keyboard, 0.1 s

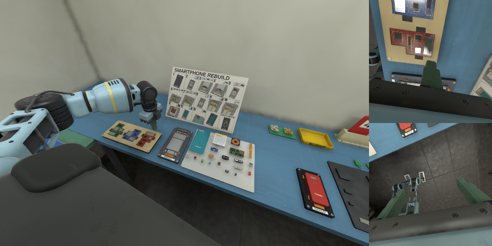R 458 238 -44, 0 100 0, 88 0 -48, 110. L -157 491 495, 0 100 0, 45 0 89, 0. Base. Head 29 43. Camera 1380, 0 68 73, 100 0 0

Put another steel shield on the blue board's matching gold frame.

B 3 -14 -0.7
